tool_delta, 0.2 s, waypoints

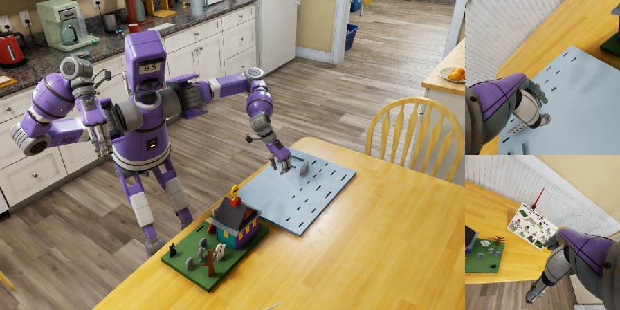R -415 615 1025, 0 100 0, 43 0 -90, 96, tips 15 -12 123, 21 106 124, 4 106 125, -13 107 122. L 143 1004 1382, 1 99 13, -78 -7 62, 22, tips 14 -28 124, 24 -65 125, 6 -65 125, -10 -40 66. Base. Camera 1111, -3 55 83, 100 5 0

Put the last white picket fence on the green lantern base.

R500500500500500500500 L448482506507505500500i500500500m500500500r500500499 B500500500
